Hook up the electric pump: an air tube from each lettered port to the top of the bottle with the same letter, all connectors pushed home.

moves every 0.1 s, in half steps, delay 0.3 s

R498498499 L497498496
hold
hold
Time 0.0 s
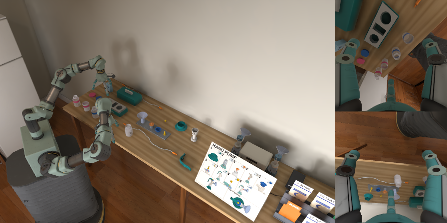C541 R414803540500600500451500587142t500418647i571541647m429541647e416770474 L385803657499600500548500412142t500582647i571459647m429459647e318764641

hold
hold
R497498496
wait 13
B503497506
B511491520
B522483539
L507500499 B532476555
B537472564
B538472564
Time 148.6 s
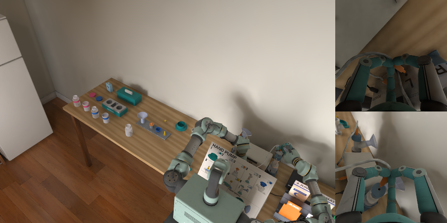C541 R683807515480530593598506519000t500489633i506504633m496504634e689801391 L625858515504600505439498579000t500512632i502499632m493495631e559765516

hold
R496496498
hold
R496500498
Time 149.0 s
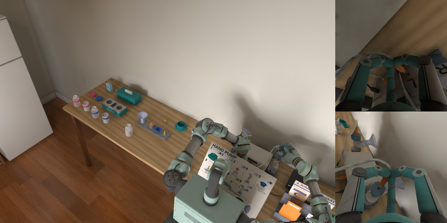C541 R684808515480530593598506519000t500489633i506504633m496504634e689801390 L626858514504600505439499579000t500512632i502499632m493495631e561766516

R495508497
R494514499
R494514499
R494510499
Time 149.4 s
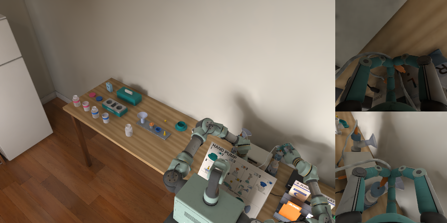C541 R684808515480530593598506519000t500489633i506504633m496504634e689801390 L626858514505600505439499579000t500512632i502499632m493495631e561766516

R496508498
R496508498
R496510498
hold
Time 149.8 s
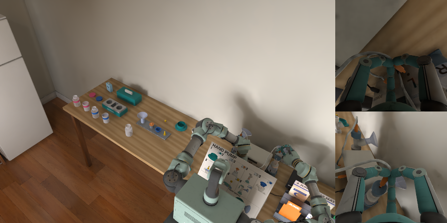C541 R683810515480530593598506519000t500489633i506504633m496504634e688803390 L626858514504600505439499579000t500512632i502499632m493495631e561766516

hold
Rt500514489i481489482m518488481
Rt500517487i479488478m521486477
Rt500519485i476486474m523485473
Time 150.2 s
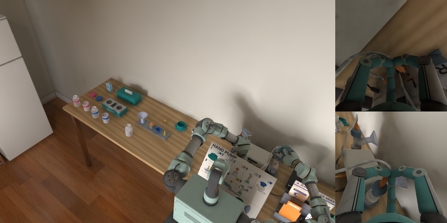C541 R683812515480529593598506519000t500489633i506504633m496504634e688804390 L626858514505600505439499579000t500512632i502499632m493495631e561766516

Rt500521482i474485470m526484469
R495504496498500499500t500524478i471483463m528482462
R496504489494502499500t500525477i470483461m529482460
R499508484492502498500
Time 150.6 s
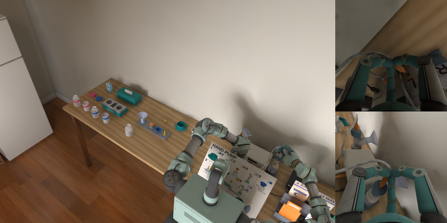C541 R683812515480530593598506519000t500489633i506504633m496504633e688804390 L626858514505600505439499579000t500512632i502499632m493495631e561766516

R500512482490500497500
R499518484490500497500
R496524489489500499500
R497528492489500499500
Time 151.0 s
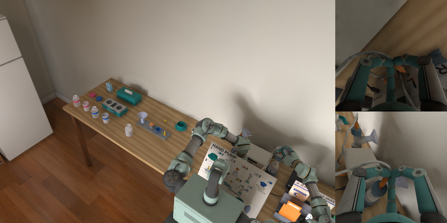C541 R684812513481532593598506518000t500490632i506504633m496504633e689803389 L626858514505600505439499579000t500512632i502499632m493495631e561766516

R498534495
R499536493
hold
hold
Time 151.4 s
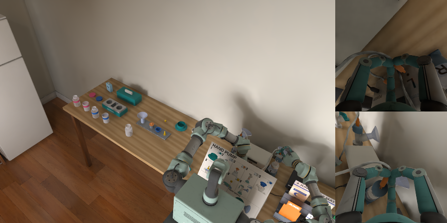C541 R683813513481536591598505518000t500490632i506504633m496504633e689801389 L625858514505600505439499579000t500512632i502499632m493495631e561766516

R503532490
hold
hold
R503524486
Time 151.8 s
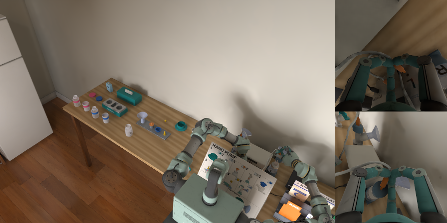C541 R683813513481536591598505518000t500490632i506504633m496504633e689801389 L625858514505600505439499579000t500512632i502499632m493495631e561766516

R502518483
R503514479
R505512476
R506512474
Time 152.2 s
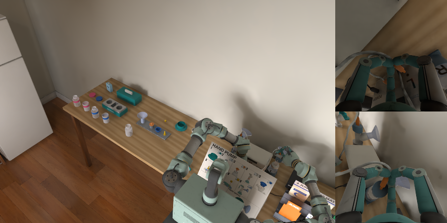C541 R683813513481536591598505518000t500490632i506504633m496504633e689801389 L625858514505600505439499579000t500512632i502499632m493495631e561766516

R503512475
R502514477
R500514482
R499514488
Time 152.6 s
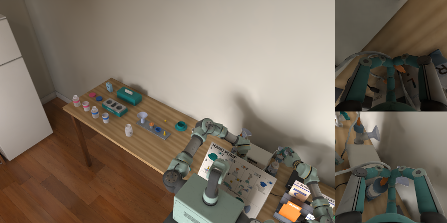C541 R684812510481537591598506518000t500490632i506504633m496504633e689800387 L626858514505600505439499579000t500512632i502499632m493495631e561766516

hold
hold
hold
R496516498
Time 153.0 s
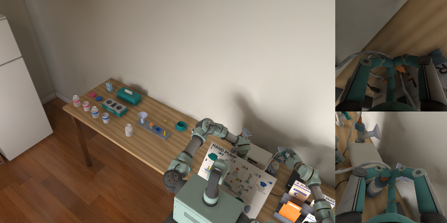C541 R685812507481537591598506518000t500490632i506504633m496504633e690800384 L626858514505600505439499579000t500512632i502499632m493495631e561766516

R496522498 Li477513475
R496526500
R496530500
R495534502t500524478
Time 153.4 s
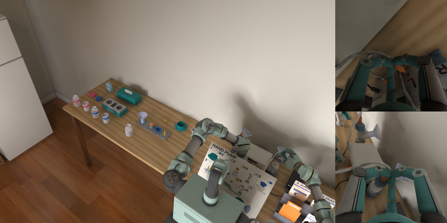C541 R685812507481537591598506518000t500490632i506504633m496504633e690801384 L626858514505600505439499579000t500512632i502499632m493495631e561766516

R496536500
Ri471482462
R498536499
hold
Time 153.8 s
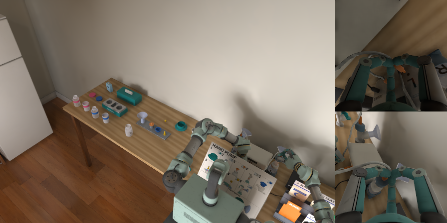C541 R684813508481536591598505518000t500490632i506504633m496504633e690801384 L625858514505600505439499579000t500512632i502499632m493495631e561766516

hold
hold
R496536505
R496534509
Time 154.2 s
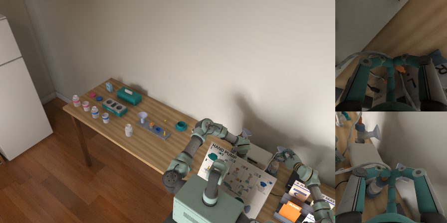C541 R684813508481536592598505518000t500490632i506504633m496504633e690802384 L625858514505600505439499579000t500512632i502499632m493495631e561766516

R496534513
R496534513
R496536513
R494538513
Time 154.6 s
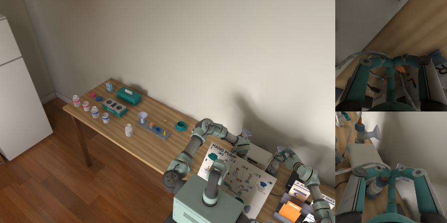C541 R684813509481536592598505518000t500490632i506504633m496504633e689802385 L625858514505600505439499579000t500512632i502499632m493495631e561766516

R496540509
R497540505
R496542503
hold
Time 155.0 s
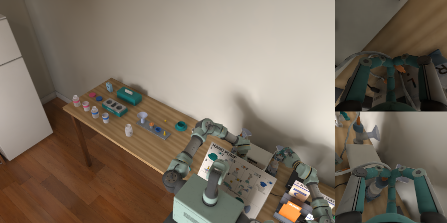C541 R684813511481536592598505518000t500490632i506504633m496504633e689802388 L626858514505600505439499579000t500512632i502499632m493495631e561766516

R496542503
hold
hold
R497542505
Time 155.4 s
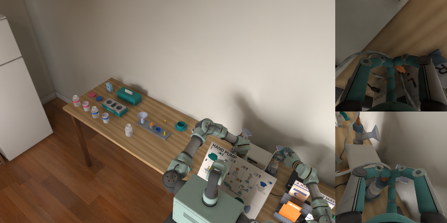C541 R684813511481535592598505518000t500490632i506504633m496504633e689802388 L625858514505600505439499579000t500512632i502499632m493495631e561766516

R496540507
R496542509
R496536507
R496536503
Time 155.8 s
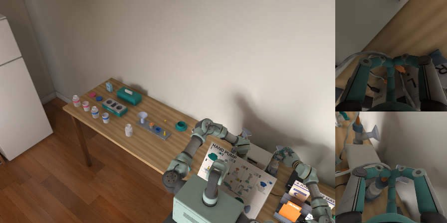C541 R684814512481536591598506518000t500490632i506504633m496504633e689802388 L625858514505600505439499579000t500512632i502499632m493495631e561766516

R496538503
hold
R496538503
hold
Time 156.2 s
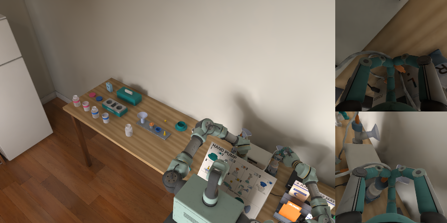C541 R684814512481536591598505518000t500490632i506504633m496504633e689802389 L626858514505600505439499579000t500513632i502499632m493495631e561766516

hold
R496520500t500521483i473484469m526483468
R496504500498500499500t500504499i491494493m509493492 L498498499
R496500498t500481510i518510509m480510509
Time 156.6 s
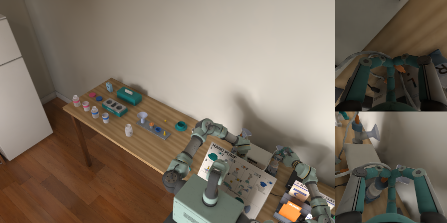C541 R684814513481536591598505518000t500490632i506504632m496504633e689802390 L626858514505600505439499579000t500513632i502499632m493495631e561766516

R496498498t500470510i530517510m468516510
R495496491t500468508i534519509m465518509
R494484484t500482503i519511504m480511504
R498472468t500495501i506504501m494504501
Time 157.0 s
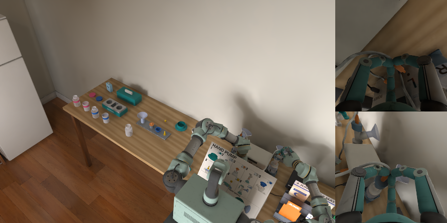C541 R684815513481537591598506518014t500481638i512507637m489507637e689802389 L626858514504600505439499579000t500513632i502499632m493495631e561766516

R502458459t500501500i499500500
R505434458t500501500e508466470
R503414470e507450486
R494410495493498492500e504434515
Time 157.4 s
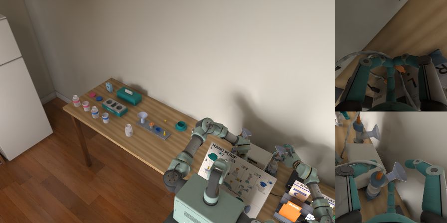C541 R684813510481537591598505518069t500458643i537521644m463521644e689801387 L626858514505600505439499579000t500513632i502499632m493495631e560765516

R485426522482496482500e498430550
R474454554467494471500e485418595
R464480578458490464500 Lt500481485
R454502591451486458500
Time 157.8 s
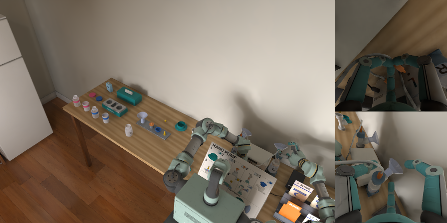C541 R685800505482538590598504518067t500459643i536521643m464521644e691793382 L626858514504600505439498579000t500513632i502499632m493495631e560765516

R448516593449484458500
R441526585451482458500
R436534576450480460500
R431546564451478463500
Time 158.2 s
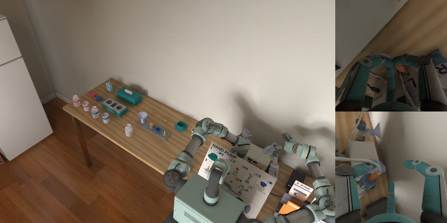C541 R680798518486562577596489526067t500459643i536521643m464521644e687779400 L626858514504600505439499579000t500513633i502499632m493495631e560765516

R428560556452476466500
R427578545455476469500
R429592532459478474500
R440594518468484480500
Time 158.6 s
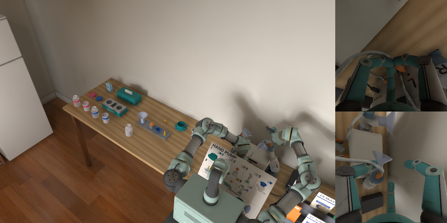C541 R670805530495583555588478542067t500459643i536521643m464521644e673767425 L626858514504600505439499579000t500513633i502499632m493495631e560765516

R456588508476488486500
R475572501486494491500
R486558497493496496500
R491550496
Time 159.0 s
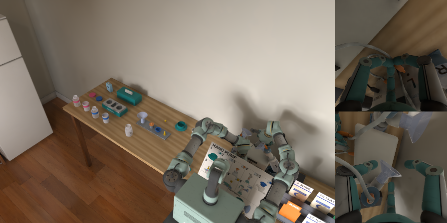C541 R659821536502594534579477558067t500459643i536521643m464521644e656768443 L625858514505600505439499579000t500513633i502499632m493495631e560765516

R493546496m503495499
R496540498500500500500
R499536497m503497499
R502534496m501499500 L503500504500502500500
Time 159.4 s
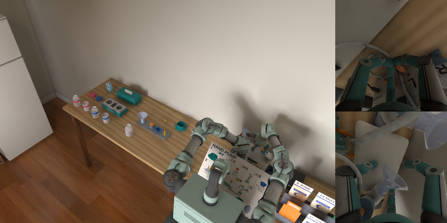C541 R657830536504596529576478561069t500458643i536521643m462523644e653772447 L626858514505600505439499579000t500513633i502499632m493495631e560765516

R502528496t500501500 L505502507
R505528498 L507502508501502503500
R507526499m500499500 L505502504501502503500
Rt500497502
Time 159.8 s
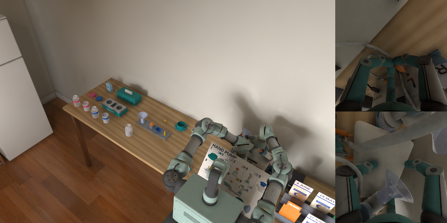C541 R656835536504596529576479561065t500460642i536521643m464521643e653775448 L625858514505600505439499579000t500513633i502499632m493495631e560765516

L502500501
Rt500496503
hold
Rt500495503 L507498504498498499500
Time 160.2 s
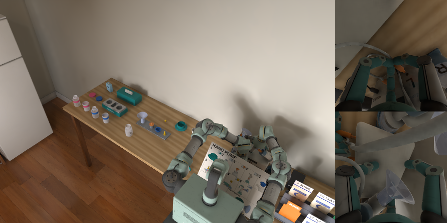C541 R656835535503596528577480561065t500462641i536521643m464522643e652776448 L626859515504600506440498580000t500513633i502499632m493495631e562766516

Rt500495503m500498501 L513498506498496499500
L515498510
Rt500494503 L513498511
Rm501497500 L509498509499498502500
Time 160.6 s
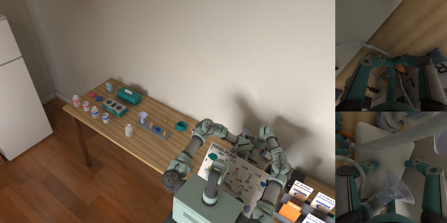C541 R656835535503596528577480561065t500462642i536521643m464522643e652776448 L626858515505600506440498580000t500513633i502499632m493495631e562767516

Rt500494504 L509498509
L507498508
Rt500493503 L507498508
Rt500493503m502497499 Lt500480483i476514473m523514476
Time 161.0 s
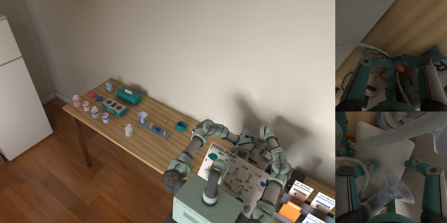C541 R656835535503596528577480561065t500462642i536521643m464521644e652776449 L628858517504600505439499579000t500513633i502499632m493495631e563768515

Rt500492503 Lt500478481i474515469m525515472
Lt500476478i472516464m527517468
Lt500475477i471517462m528517466
Rt500491503
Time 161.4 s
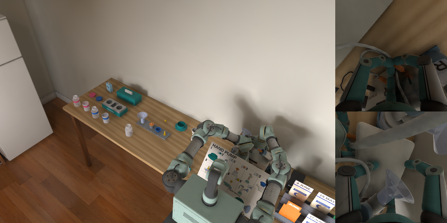C541 R656835535503596528577480561064t500462643i536521643m464521644e652776449 L629858518504600505438499579000t500513633i502499632m493495631e563768515

L505500504501502498500
L504498506506510496500t500475477
Rt500491503m500498500 L504498506514520494500
Rt500490503 L504498506520528490500
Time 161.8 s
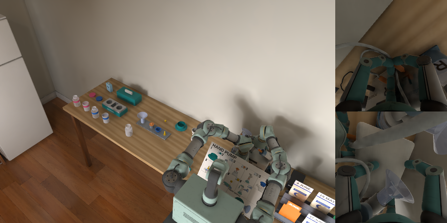C541 R656835535502596528577480561064t500462643i536521643m465520643e652776449 L629858518504600505438498579000t500512633i502499632m493495632e563768515

L504498506523530489500i471517461
L506496510520526490500
L510496512517520493500m528517465
Rt500490502 L514496513510514494500e496504503
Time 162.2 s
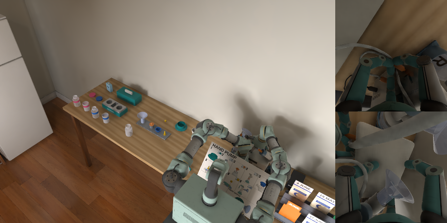C541 R656835535502596528577480561064t500461643i536521643m465520643e652776449 L629859518509599512447495585000t500512633i502499632m493495632e562767515

Rt500489502 L518494518506508496500e497516505
L519494520
Rt500489503 L523492522
Lm528518465
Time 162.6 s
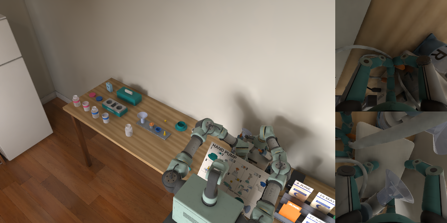C541 R656835535503596528577480561065t500461643i536521643m464520643e652776449 L629859519514597518456490589000t500512633i502499632m493495632e561765515

Rt500488503
Rm500499500
Lt500475476
hold
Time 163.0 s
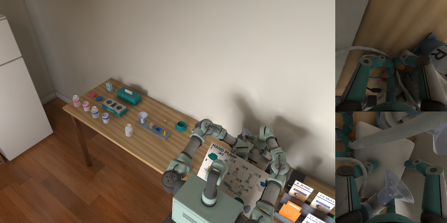C541 R656835535503596529577479561064t500461642i536521643m464520643e651777449 L629859519514597518456489589000t500511633i502498632m493494632e561767516

hold
R507530499t500488503 L516492517
R507534499 L518490518
Rt500487504m500499500
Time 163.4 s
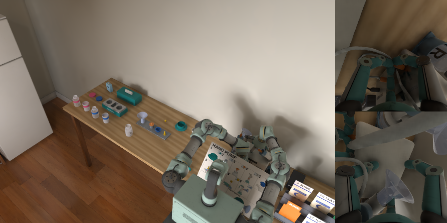C541 R656835535503596529577479561065t500461642i536521643m464520643e651777449 L630859520514597519456489589000t500511633i502498632m493494632e561767516

L520490519
hold
hold
Rt500485504
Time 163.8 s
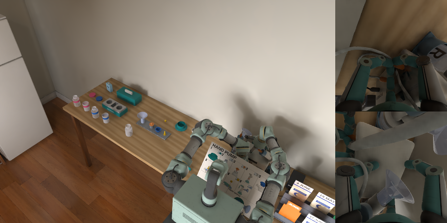C541 R656835535503596529577479561065t500462642i536521643m464521643e651777449 L630859520514597519456489589000t500511633i502498632m493494632e561767516

hold
Rm500498500
L518492518t500475478i471518462m528518466
Rt500484504 L509494509503502499500t500483485i479513475m521514477
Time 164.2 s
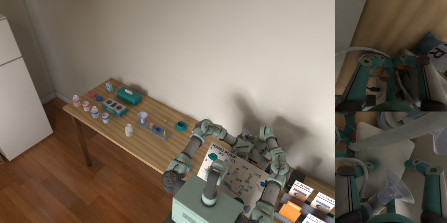C541 R656835535503596529577480561064t500462642i536521643m464521643e651777449 L630859520514597518456489589000t500511633i502498632m493494632e561767516

L500498500500500500500t500498494i500501493m503504493
L496498498t500510500i516491500m488495500
Rt500484503m500498500 L495498496t500513501i520490501m486494502
L495494493t500513502i521490503
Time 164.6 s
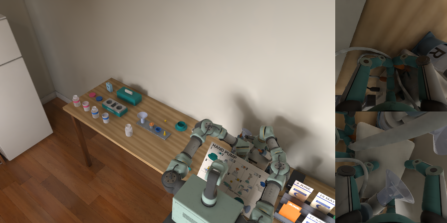C541 R656835535503596529577480561065t500462643i536521643m464521643e651777449 L630858520514597519456489589000t500512633i502498632m493494632e561767516

L490490488502502501500t500505500i517493502m494497502
L486476489503516504500t500500499i512495501
Rt500486504 L478462489505532507500t500498499
L464448500507556512500
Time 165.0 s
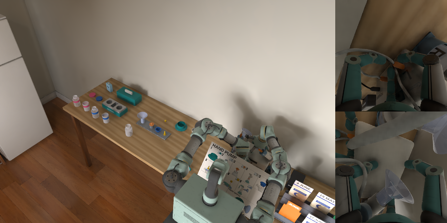C541 R656835536502596528577481561066t500460642i536521643m464520643e652776449 L629858520514597518456489589031t500525634i519488632m481489633e560766516

L447440512511574514500i497502501
L431430536511574514500i493503501
Rm501500500 L423422554508560511500i493504500
L422406569505536509500
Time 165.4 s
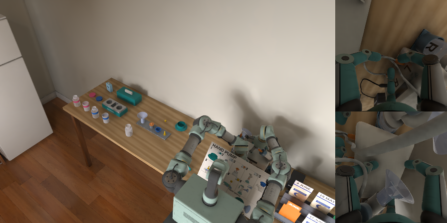C541 R656835536502596528577480561065t500460642i536521643m464520643e652776449 L625852519514597519476485596037t500524633i529484632m480488633e557761516

L426394571i497501500
L436392562e411458505
L449404546i499500500e425472503
L469438527e454486502
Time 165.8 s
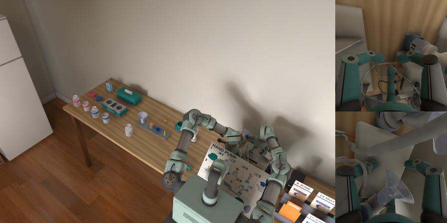C541 R656835535502596528577480561065t500461642i536521643m464521643e652776449 L612838528514597519509480598032t500524633i522488633m480488633e543751519

L486468511
hold
L502498501500500500500
hold
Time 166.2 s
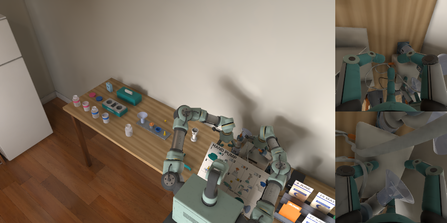C541 R656835535502596528577480561065t500461642i536521643m464521643e652776448 L603824535514597519510480597031t500524633i520488633m480488633e529745520

hold
R505530498501500498500 L490488502494502490500
R504524500500500500500m500498500 L478476505485502480500
R503520499 L462460510476504466500
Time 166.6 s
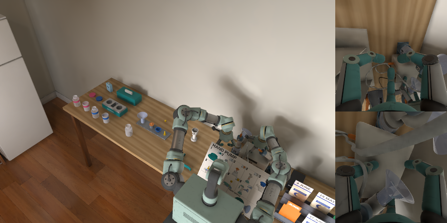C541 R656835535502596528577480561065t500461642i536521643m464521643e652776449 L603823536514597519510480597031t500524633i520488633m480488633e528745520

R501514498 L452454512470506456500
R497510496 L446448514466506450500
R497504496 L445448513465506449500
R495500497 L446448514465506449500
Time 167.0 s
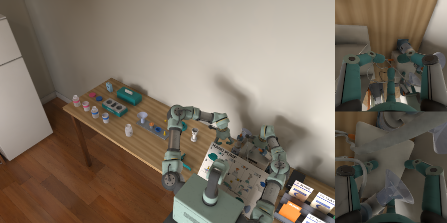C541 R656835536501596527577482561066t500460643i536521643m464520643e650776449 L600819537526596510509487599031t500524633i520488633m480488633e519747522

R495498497t500487502m501499500 L447450512466506450500
R494498495m501500500 L454454511469506454500
Rt500491501 L461462508475504461500
Rt500494500 L471472504480504472500
